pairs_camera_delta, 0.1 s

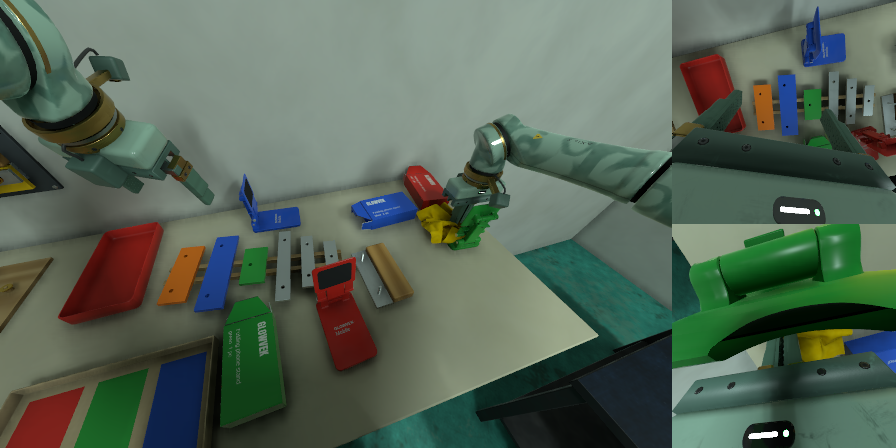R 307 -10 569, 1 70 71, -98 15 -14, 3. L -261 -53 351, -2 39 92, 99 16 -5, 110. Base. Camera 1239, 0 -71 -71

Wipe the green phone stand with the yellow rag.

R: position x=+10 y=+2 z=+6 rotation rx=-0.4 ry=+0.0 rz=+0.1 grip=+2 | L: position x=+1 y=+0 z=+1 rotation rx=+0.0 ry=+0.0 rz=+0.0
